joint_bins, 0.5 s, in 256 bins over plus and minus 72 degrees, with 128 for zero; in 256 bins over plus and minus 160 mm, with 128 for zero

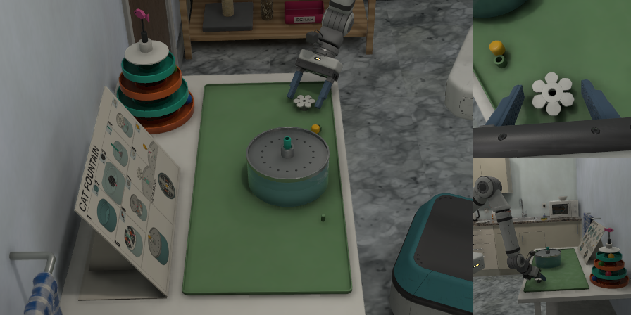R joints -9 50 120 100 45 13, 518 224 32, 13 72 -68, 98 -19 0, 74. Torso joints 545. Camera -81 1809 1241, 35 -69 -64, -91 -42 -5

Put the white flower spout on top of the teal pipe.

127 129 128 129 128 127 172 128
